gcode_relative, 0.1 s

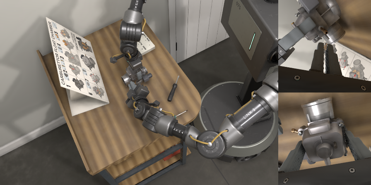R 574 -127 859, 0 0 -100, 23 -97 0, 77. L 610 -48 867, 9 -93 -35, 73 30 -61, 5. Base. Camera 623 654 1989, -3 -50 -86, -96 26 -12

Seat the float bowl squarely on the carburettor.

T1 G91 G1 X-0.7 Y0.1 Z1.7
T2 G91 G1 X0.0 Y0.0 Z0.0 A0.0 B0.0 C0.0 S7.7
